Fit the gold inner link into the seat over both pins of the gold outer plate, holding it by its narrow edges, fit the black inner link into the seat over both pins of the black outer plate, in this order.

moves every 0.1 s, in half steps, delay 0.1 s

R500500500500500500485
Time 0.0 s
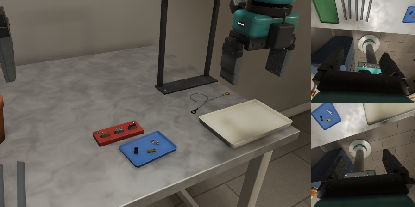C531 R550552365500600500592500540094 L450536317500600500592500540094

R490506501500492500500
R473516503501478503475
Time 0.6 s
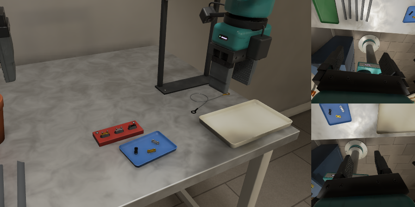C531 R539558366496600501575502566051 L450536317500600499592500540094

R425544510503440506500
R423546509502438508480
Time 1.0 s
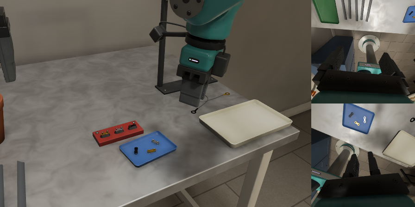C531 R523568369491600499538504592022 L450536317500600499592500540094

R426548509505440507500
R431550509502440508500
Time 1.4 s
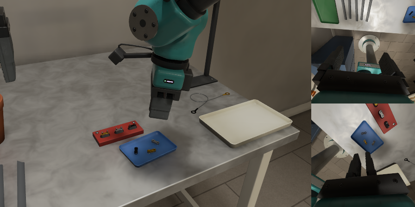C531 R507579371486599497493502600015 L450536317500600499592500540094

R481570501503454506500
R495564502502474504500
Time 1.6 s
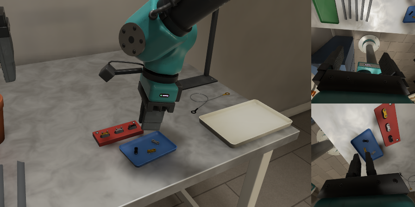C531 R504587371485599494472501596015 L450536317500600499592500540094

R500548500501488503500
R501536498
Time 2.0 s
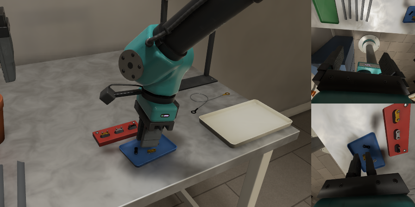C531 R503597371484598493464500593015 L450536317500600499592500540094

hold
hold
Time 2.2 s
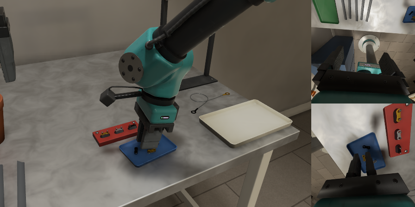C531 R503598371484598493464500593015 L450536317500600499592500540094

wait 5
R502510501
R502520501
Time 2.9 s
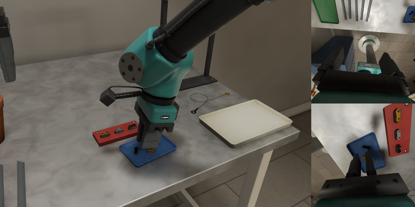C531 R503597371484598493464500593015 L450536317500600499592500540094

R502522501
R502518501
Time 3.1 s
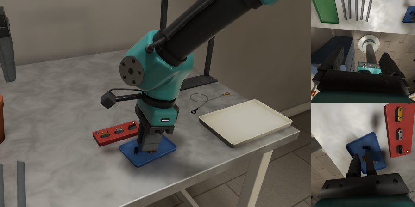C531 R503600371484598493464500593015 L450536317500600499592500540094

R500514500
R500510500
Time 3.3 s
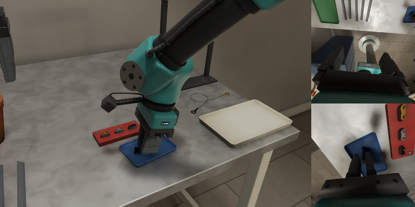C531 R504602371484598493464500593015 L450536317500600499592500540094

R500506500
hold
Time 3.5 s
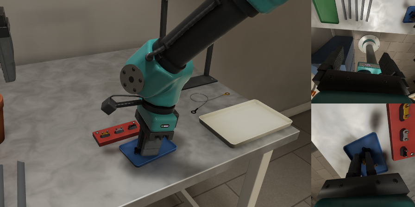C531 R504603371484598493464500593015 L450536317500600499592500540094

hold
R498500499500500500485
hold
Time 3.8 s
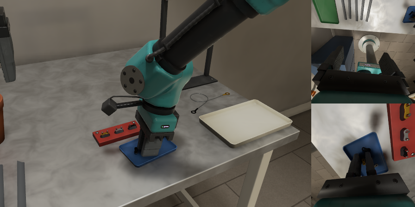C531 R504603371484598493464500593015 L450536317500600499592500540094

hold
hold
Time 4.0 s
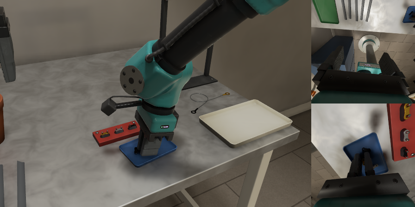C531 R504603371484598493464500593008 L450536317500600499592500540094

hold
hold
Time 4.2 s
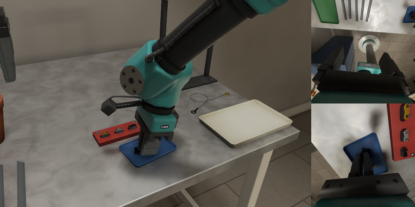C531 R504603371484598493464500593007 L450536317500600499592500540094

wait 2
R500484500
R500466500
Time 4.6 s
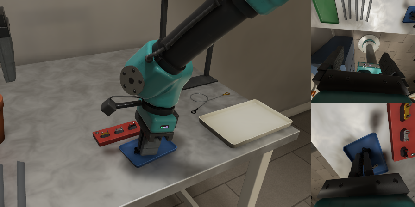C531 R504603371484598493464500593007 L450536317500600499592500540094

R495452502500496500500
R483446506500492500500
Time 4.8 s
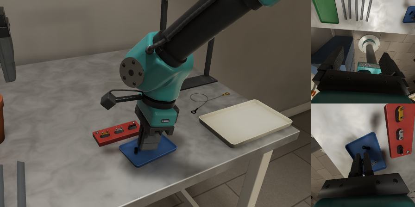C531 R503598371484598493464500593007 L450536317500600499592500540094

R453458517500490500500
R428478526500490500500
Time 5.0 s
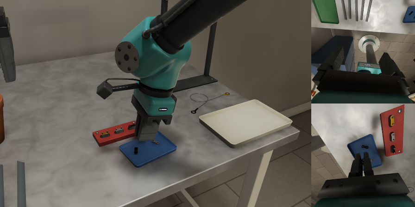C531 R501592372484598493460500592007 L450536317500600499592500540094

R417494529501488498500
R420500528500488500500
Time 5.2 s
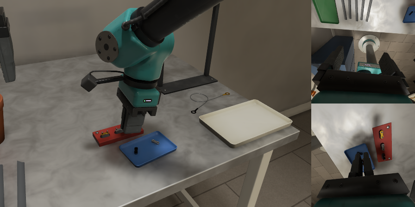C531 R492591375484598492457500590007 L450536317500600499592500540094

R429504524500490500500
R445506520502494501500
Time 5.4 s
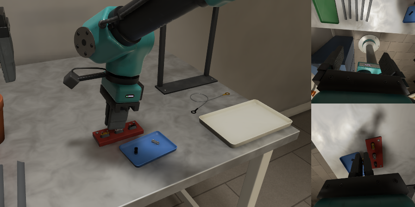C531 R483591378485599491452501588007 L450536317500600499592500540094

R460510514502496501500
R474510509
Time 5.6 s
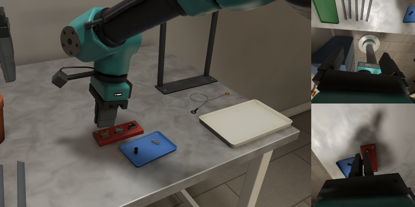C531 R478591380485599492451500587007 L450536317500600499592500540094

R486506504
hold
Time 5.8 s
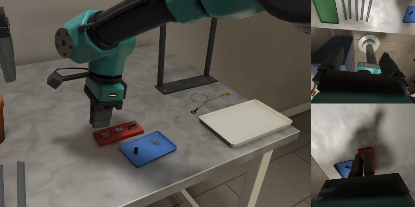C531 R476592381485599492450500587007 L450536317500600499592500540094

hold
hold
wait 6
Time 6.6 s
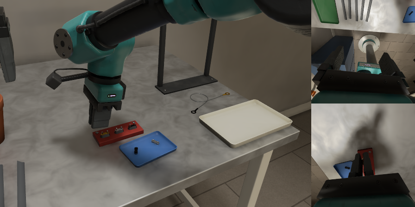C531 R475593381485599492450500587007 L450536317500600499592500540094

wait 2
R502508504
R504516505
R502518504
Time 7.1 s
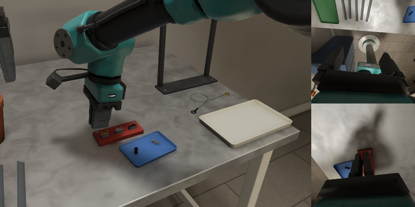C531 R476593381485599492450500587007 L450536317500600499592500540094

R501514503
R501512503
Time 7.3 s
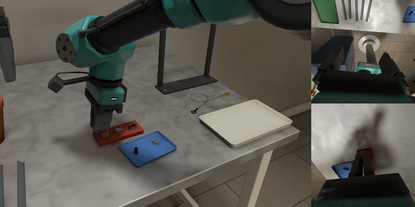C531 R476595382485599492450500587007 L450536317500600499592500540094

R500510500
R500508500
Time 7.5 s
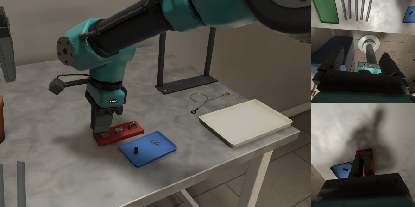C531 R476597382485599492450500587007 L450536317500600499592500540094

hold
R500504500
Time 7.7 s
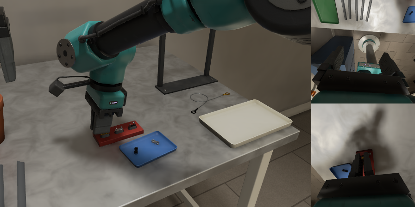C531 R476597382485599492450500587007 L450536317500600499592500540094

hold
R500504500
R500504500
R500506500
R500508500
hold
R500510500
R500512500
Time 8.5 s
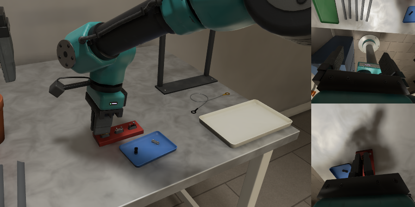C531 R476598382485599492450500587007 L450536317500600500592500540094

R500514500
hold
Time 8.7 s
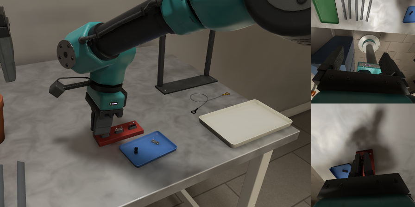C531 R476598382485599492450500587007 L450536317500600500592500540094

hold
hold
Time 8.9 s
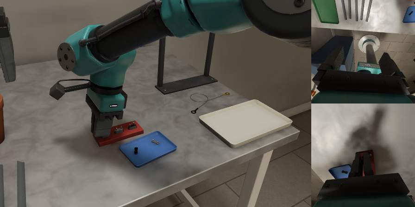C531 R476599382485599492450500587007 L450536317500600499592500540094

R500502500500500500510
R500502500500500500509
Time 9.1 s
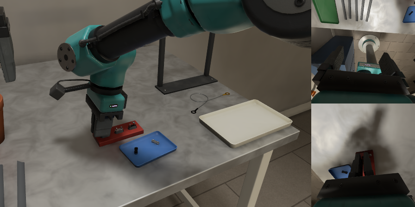C531 R476599382485599492450500587007 L450536317500600499592500540094

hold
hold
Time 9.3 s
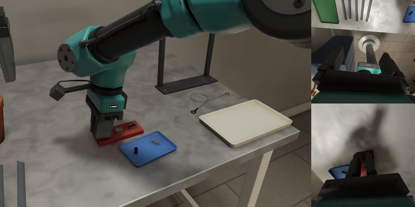C531 R476599382485599492450500587016 L450536317500600499592500540094

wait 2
R500484500500502500500
R503468499499508502505
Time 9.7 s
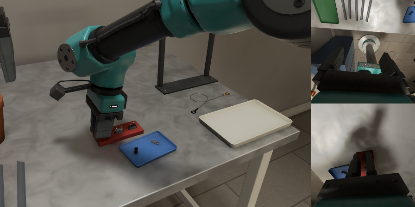C531 R476599382485599492450500587016 L450536317500600499592500540094

R516466493498516508500
R529478485497524510505
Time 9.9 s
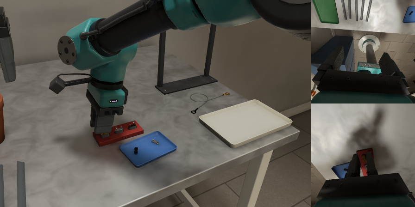C531 R477595381483598492454500589021 L450536317500600499592500540094

R537488480496528511500
R538496478496530511500
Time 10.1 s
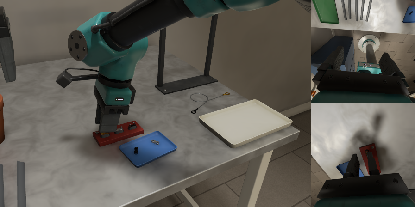C531 R480593379479597493463499593024 L450536317500600499592500540094

R540498479498530512500
R538500478498530512500
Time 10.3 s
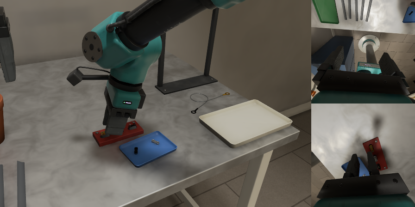C531 R484593377473596494474499597024 L450536317500600499592500540094

R539504481496528511500
R536508481496526511500
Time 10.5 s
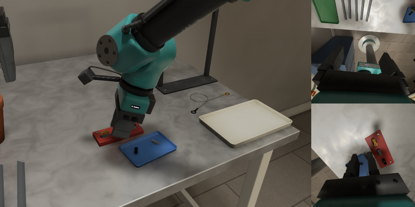C531 R489593375468595497486499599024 L450536317500600499592500540094

R526512487498520508500
R517512491498512503500
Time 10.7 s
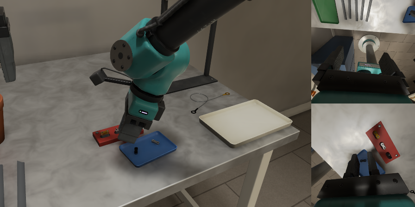C531 R493594373464593499495500600024 L450536317500600500592500540094

R507510495499504502500
hold
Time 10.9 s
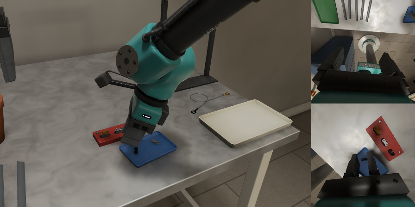C531 R494595372463593499499500600024 L450536317500600499592500540094

hold
hold
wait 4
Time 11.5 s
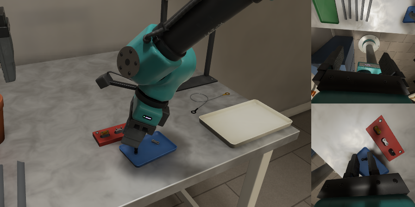C531 R494596372463593499498500600024 L450536317500600499592500540094

hold
R500510500
R502522501
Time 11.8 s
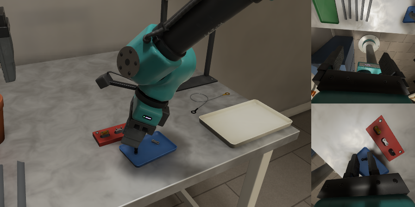C531 R494596372463593499498500600024 L450536317500600499592500540094

R503526499
R501520498
